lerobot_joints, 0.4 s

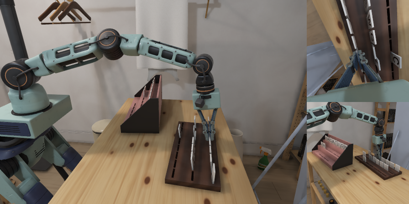R joints -18 71 -42 44 39 66 84, 753 31 64, 15 -5 -99, -99 7 -15, 4. Torso joints 334. Base. Camera 647 -647 482, -15 91 -38, 99 15 -3
{"j1.pos": -18.0, "j2.pos": 70.6, "j3.pos": -41.5, "j4.pos": 44.2, "j5.pos": 39.0, "j6.pos": 66.3, "j7.pos": 84.2, "grip.pos": 3, "t1.pos": 334.1, "forward.pos": 0.0, "left.pos": 0.0, "turn_left.pos": 0.0}

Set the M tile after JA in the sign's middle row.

{"j1.pos": -18.3, "j2.pos": 69.4, "j3.pos": -41.6, "j4.pos": 44.9, "j5.pos": 38.6, "j6.pos": 66.9, "j7.pos": 84.0, "grip.pos": 0, "t1.pos": 334.1, "forward.pos": 0.0, "left.pos": 0.0, "turn_left.pos": 0.0}
